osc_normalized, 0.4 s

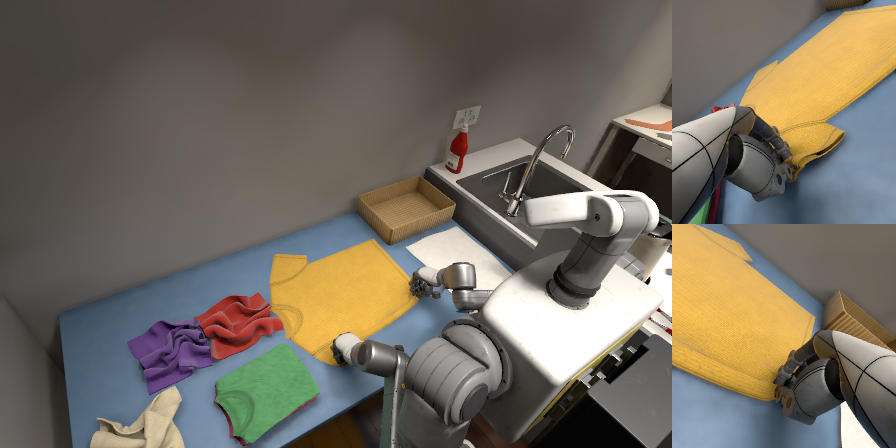R 466 -170 15, 3 0 -100, 100 1 3, 0, tips 19 52 128, 25 64 134, 6 62 133, -11 63 131. L 382 175 15, 5 -1 -100, -100 0 -5, 0, tips 19 -51 128, 24 -65 134, 6 -61 133, -11 -63 131. Base. Camera -95 582 1081, 62 -43 -66, -53 -85 5

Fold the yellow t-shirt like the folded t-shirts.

[0.023, 0.000, 0.003, 0.000, 0.000, 0.000, 1.00, 0.000, 0.020, -0.021, -0.002, -0.019, -0.003, 0.001, -0.018, -0.002, 0.000, -0.018, 0.000, 0.016, 0.001, 0.003, 0.000, 0.000, 0.000, 1.00, -0.001, -0.017, -0.010, -0.005, 0.016, -0.003, 0.001, 0.007, 0.001, 0.000, 0.012, 0.000, 0.000, 0.000, 0.000]
